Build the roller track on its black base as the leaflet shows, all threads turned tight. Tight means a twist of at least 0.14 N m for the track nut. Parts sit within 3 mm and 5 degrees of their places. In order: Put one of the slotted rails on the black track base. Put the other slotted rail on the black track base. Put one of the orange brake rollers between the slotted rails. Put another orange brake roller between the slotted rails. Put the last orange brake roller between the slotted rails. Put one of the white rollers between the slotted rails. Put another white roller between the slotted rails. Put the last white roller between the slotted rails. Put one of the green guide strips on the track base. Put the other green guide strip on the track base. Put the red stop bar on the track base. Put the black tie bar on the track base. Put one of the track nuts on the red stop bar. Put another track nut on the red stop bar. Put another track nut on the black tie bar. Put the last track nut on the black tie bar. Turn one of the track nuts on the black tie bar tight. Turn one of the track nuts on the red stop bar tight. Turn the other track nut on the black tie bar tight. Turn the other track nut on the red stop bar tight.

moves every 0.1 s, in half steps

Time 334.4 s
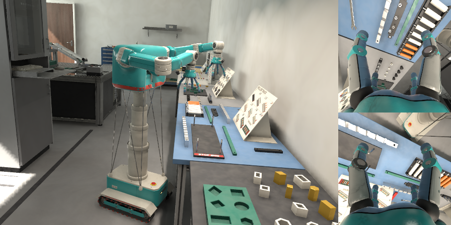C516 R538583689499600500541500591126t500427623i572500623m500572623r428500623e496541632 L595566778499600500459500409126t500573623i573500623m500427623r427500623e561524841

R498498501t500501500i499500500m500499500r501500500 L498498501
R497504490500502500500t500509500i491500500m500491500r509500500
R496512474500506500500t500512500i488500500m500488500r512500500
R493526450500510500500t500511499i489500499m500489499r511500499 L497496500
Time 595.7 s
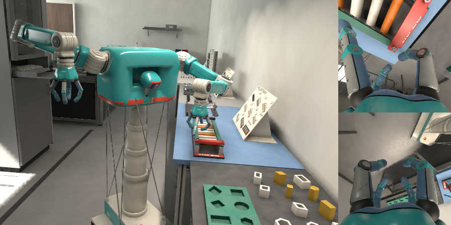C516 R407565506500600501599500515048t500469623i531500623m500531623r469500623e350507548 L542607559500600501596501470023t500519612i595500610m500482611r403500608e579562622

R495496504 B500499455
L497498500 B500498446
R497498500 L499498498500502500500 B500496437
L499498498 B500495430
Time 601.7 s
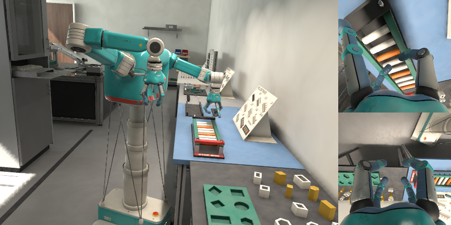C516 R490566515499600501573500568049t500469623i531500623m500531623r469500623e418507519 L573607638499600501596501527023t500519612i595500610m500482611r403500608e567562709

R502496503 L528508569500520500500
L534510591500524500500
L544514597500528500500
R500498500 L547516595500532500500
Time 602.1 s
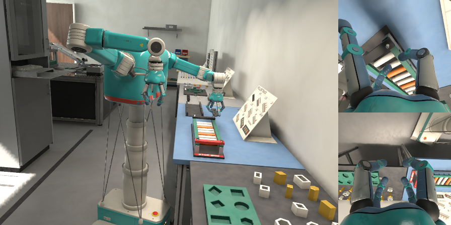C516 R490565516499600501572500569049t500469623i531500623m500531623r469500623e419508518 L580610658499600501600500509023t500519612i595500610m500482611r403500608e566561726

L542514595500532500500
R494498502 L539514598500532500500
R493498500 L538514599500532500500
L536514597500532500500
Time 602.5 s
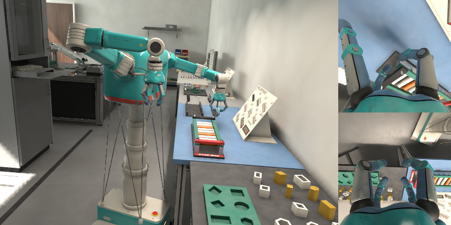C516 R489565516499600501572500569049t500469623i531500623m500531623r469500623e418508518 L589614679499600501599501485023t500519612i595500610m500482611r403500608e562558744

L533514600500532500500
L531514604500530500500
L528514606500530500500
L525514606500530500500
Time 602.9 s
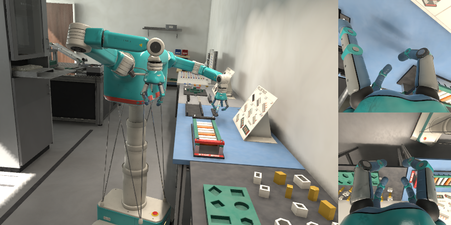C516 R489565516499600501572500569049t500469623i531500623m500531623r469500623e418508518 L596618701499600500593501463023t500519612i595500610m500482611r403500608e556555758

L522512605500530500500
L519512605500530500500
L516514607500530500500
L513514607500530500500
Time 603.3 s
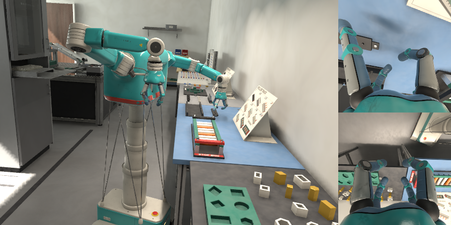C516 R489565516499600501572500569049t500469623i531500623m500531623r469500623e418508518 L600621723499600500582501443023t500519612i595500610m500482611r403500608e549551769

L512514608500530500500
L509512607500530500500
L505512608500532500500
L502512608500532500500
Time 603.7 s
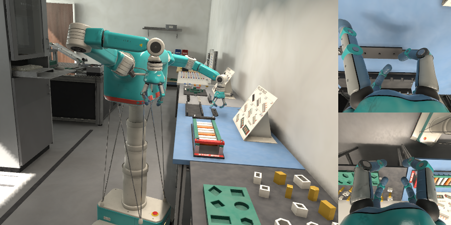C516 R489565516499600501572500569049t500469623i531500623m500531623r469500623e418508518 L602625746499600500567501426023t500519612i595500610m500482611r403500608e542547777

L502514608500530500500
L499514607502530499500
L498512603502530499500
L499510597500528500500
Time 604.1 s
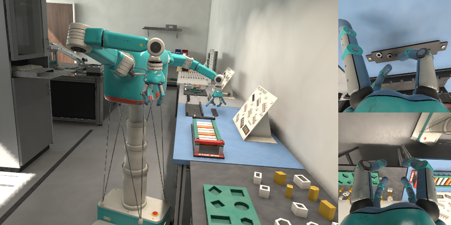C516 R489565516499600501572500569049t500469623i531500623m500531623r469500623e418508518 L602628769499600500550500413023t500519612i595500610m500482611r403500608e537546781

L498508576500522500500
L498506551500516500500
L499500526
L499498508
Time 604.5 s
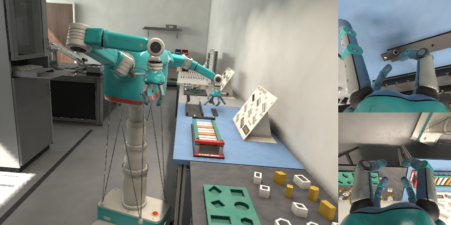C516 R489565516499600501572500569049t500469623i531500623m500531623r469500623e418508518 L602630778499600499541500409023t500519612i595500610m500482611r403500608e536547782

hold
hold
hold
hold
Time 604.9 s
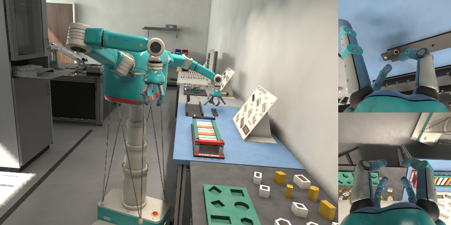C516 R489565516499600501572500569049t500469623i531500623m500531623r469500623e418508518 L602630778499600499541500409023t500519612i595500610m500482611r403500608e536547782

hold
L502498499
hold
hold
hold
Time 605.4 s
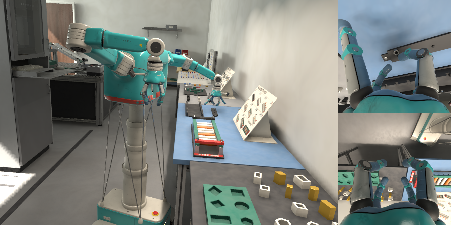C516 R489565516499600501572500569049t500469623i531500623m500531623r469500623e418508518 L602630778499600499541500409023t500519612i595500610m500482611r403500608e536547782

L499514496
L502528493502502499500
L502530493
L502522496
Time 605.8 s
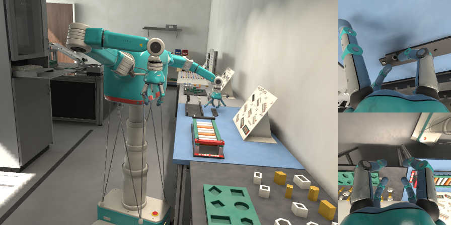C516 R489565516499600501572500569049t500469623i531500623m500531623r469500623e418508518 L603634777499600500540500409023t500519612i595500610m500482611r403500608e537550780

L500518500499500498500
L500514500
L500508500
hold
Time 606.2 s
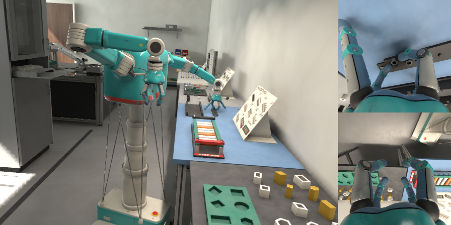C516 R489565516499600501572500569049t500469623i531500623m500531623r469500623e418508518 L603638777500600499540499409023t500519612i595500610m500482611r403500608e537553779

hold
hold
Lt500495499m500505500
hold
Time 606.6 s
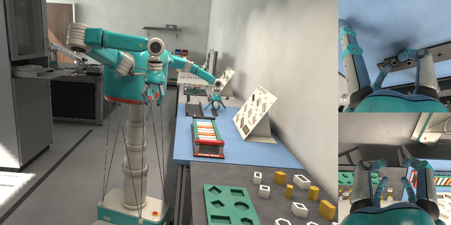C516 R489565516499600501572500569049t500469623i531500623m500531623r469500623e418508518 L603638777500600499540499409021t500518611i595500610m500483611r403500608e537553779

Lt500495500
Lt500496500m500505500
Lt500496500m500505500
Lt500496500m500505500
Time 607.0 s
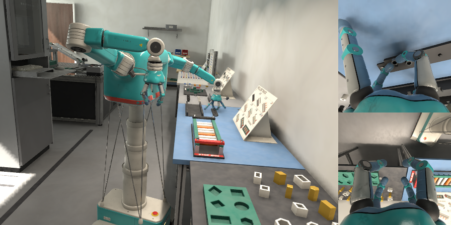C516 R489565516499600501572500569049t500469623i531500623m500531623r469500623e418508518 L603638777500600499540500409010t500512611i595500610m500488611r403500608e537553779

Lt500499499i501500499m500502498
Lt500498497i499500500m500505495r503500502
L500500500i497500503r506500505
Lt500496498i496500503m500506497
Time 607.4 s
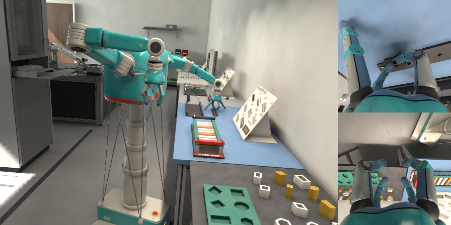C516 R489565516499600501572500569049t500469623i531500623m500531623r469500623e418508518 L603638777500600499540499409009t500512610i592500612m500489610r407500611e537553779

L497500500i496500503m500505498r505500504
L497500500r505500504
Li496500503r505500504
Li496500503r505500504
